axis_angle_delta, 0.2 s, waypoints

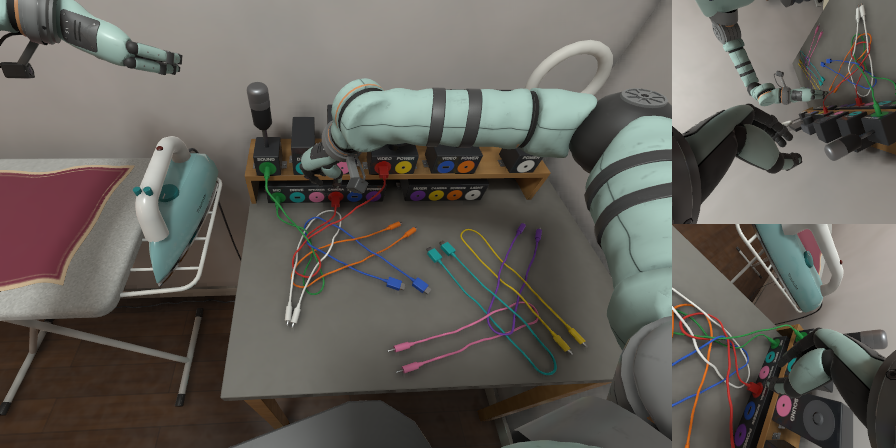R 532 -165 175, 15 -32 -94, 60 78 -17, 11, tips 13 23 104, 13 55 105, 5 37 62. L 637 47 380, 53 -66 -53, 78 63 0, 20, tips 13 -23 105, 18 -55 105, 4 -56 105. Base. Head -19 46. Camera 122 -27 606, 57 -22 -79, -32 -95 3

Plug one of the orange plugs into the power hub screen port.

right position: 0.0 0.0 0.0; rotation: -0.21 0.98 0.04 0.1; gripper: 1.0; thumb: 0.0 0.0 0.0; index: 0.0 0.0 0.0; middle: 0.0 0.0 0.0
left position: 0.0 0.0 0.0; gripper: 2.0; thumb: 0.0 0.0 0.0; index: 0.0 0.0 0.0
